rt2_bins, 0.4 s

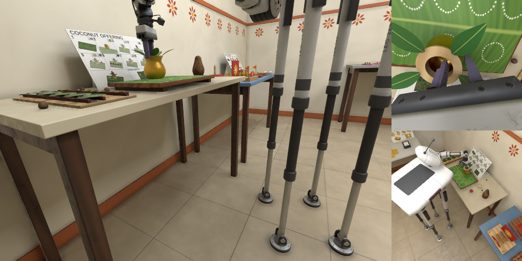R 745 9 917, -1 0 -100, 10 99 0, 36. Base. Camera 409 907 866, 14 -93 -33, -99 -14 -5

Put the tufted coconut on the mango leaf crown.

0 116 109 169 129 127 123 80 128 128 128
